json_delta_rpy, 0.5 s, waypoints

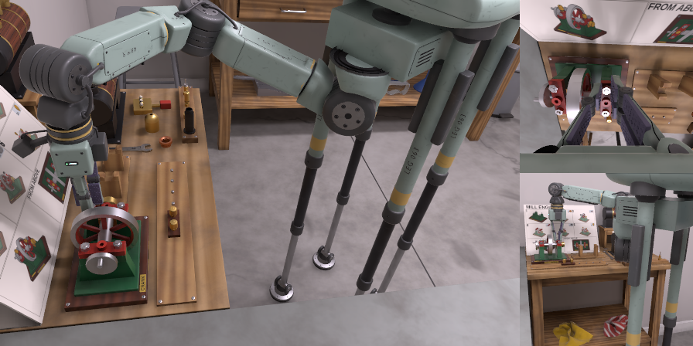R 774 -133 115, 0 0 -100, -52 -86 -1, 15. Base. Camera 955 425 666, -56 -51 -65, -73 68 9

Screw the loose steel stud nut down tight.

{"arm": {"position": {"x": 1.1, "y": 3.3, "z": 0.3}, "rotation": {"roll": -0.4, "pitch": 0.0, "yaw": 48.3}, "grip": 0.14}, "base": {"forward": -0.1, "left": -0.1, "turn_left": 0.0}}
